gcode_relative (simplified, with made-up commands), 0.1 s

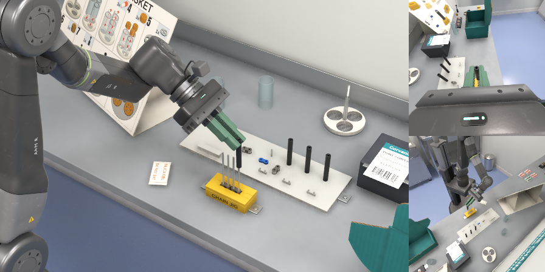R 369 -365 170, -33 -76 -55, -92 39 0, 9. Camera -609 -530 1062, 73 17 -66, 20 -98 -3

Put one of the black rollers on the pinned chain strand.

G91 G1 X0.7 Y-0.3 Z-16.8 A0.0 B0.0 C0.0 S0.0
